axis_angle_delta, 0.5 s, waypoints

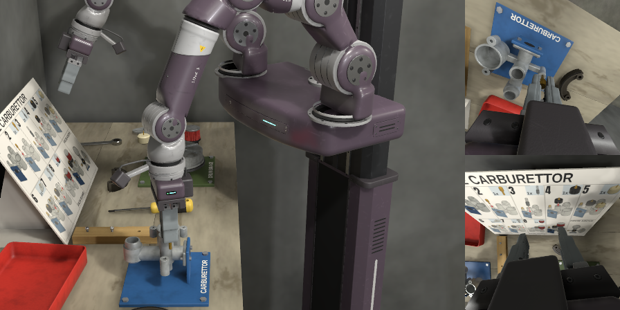R 460 -334 1118, 39 -14 -91, -34 -94 0, 51. L 444 168 951, -1 0 -100, 29 96 0, 11. Base. Camera 935 1192 1583, -48 -79 -39, -85 52 0

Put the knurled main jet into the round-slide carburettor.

right position: 0.0 0.0 0.0
left position: 0.8 -0.2 -0.7; rotation: -0.63 0.40 -0.66 0.2; gripper: 0.0
